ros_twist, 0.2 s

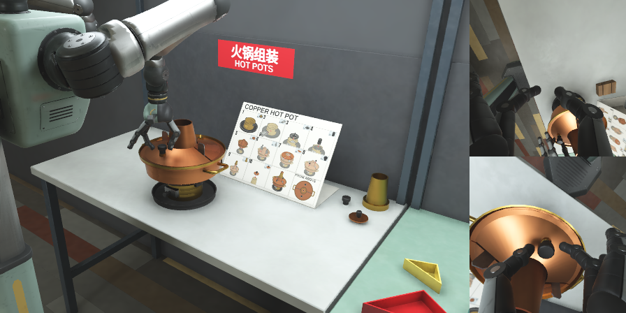R 435 -24 222, 0 1 -100, -59 81 1, 40, tips 0 -31 144, 23 93 137, 0 27 146, -23 92 137. L 461 329 324, 1 0 -100, 96 -29 1, 21, tips 0 20 145, 23 -102 129, 0 -19 146, -23 -103 129. Base. Camera -436 -990 748, 73 56 -40, 61 -79 1

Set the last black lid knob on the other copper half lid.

right_twist: {linear: {x: 0.002, y: 0.000, z: 0.006}, angular: {x: 0.00, y: 0.00, z: 0.00}}
right_gripper: {position: 0.040}
right_thumb: {thumb_x: 0.000, thumb_y: 0.000, thumb_z: 0.000}
right_index: {index_x: 0.000, index_y: 0.023, index_z: -0.015}
right_middle: {middle_x: 0.000, middle_y: 0.000, middle_z: 0.000}
right_ring: {ring_x: 0.000, ring_y: 0.026, ring_z: -0.015}
left_twist: {linear: {x: 0.000, y: 0.000, z: 0.000}, angular: {x: 0.00, y: 0.00, z: 0.00}}
left_gripper: {position: 0.022}
left_thumb: {thumb_x: 0.000, thumb_y: 0.000, thumb_z: 0.000}
left_index: {index_x: 0.000, index_y: 0.000, index_z: 0.000}
left_middle: {middle_x: 0.000, middle_y: 0.000, middle_z: 0.000}
left_ring: {ring_x: 0.000, ring_y: 0.000, ring_z: 0.000}
cmd_vel: {linear: {x: 0.000, y: 0.000}, angular: {z: 0.00}}
